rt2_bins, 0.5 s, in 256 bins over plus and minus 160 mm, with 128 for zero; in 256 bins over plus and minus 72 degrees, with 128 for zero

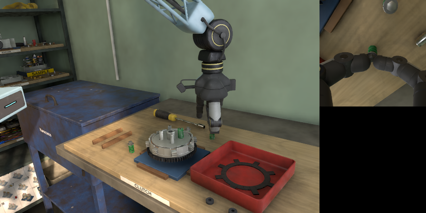R 824 106 52, 0 0 -100, 1 100 0, 3, tips 0 -15 158, 30 113 166, 0 11 160, -30 114 165. Camera 723 -590 371, -7 94 -32, 100 5 -7

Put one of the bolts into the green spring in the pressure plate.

0 128 128 139 128 128 128 255 128 128 128 128 120 132 128 128 128 128 121 132
